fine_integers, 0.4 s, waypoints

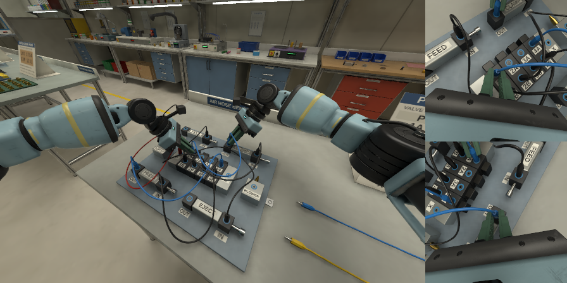R 644 -82 61, -10 57 -81, 99 17 0, 12. L 592 76 61, 9 -58 -81, -99 -16 0, 12. Base. Head -1 41. Camera 214 -1 426, 76 -1 -65, -1 -100 0
64368,-8153,6070,-16837,-19996,-5340,1177,59227,7583,6125,20234,-17275,6490,1178,0,0,0,-140,7113

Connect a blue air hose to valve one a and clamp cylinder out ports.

64455,-8186,6264,-16930,-19928,-5374,2548,59250,7681,6238,20232,-17273,6490,2510,-16,-5,0,-140,7111
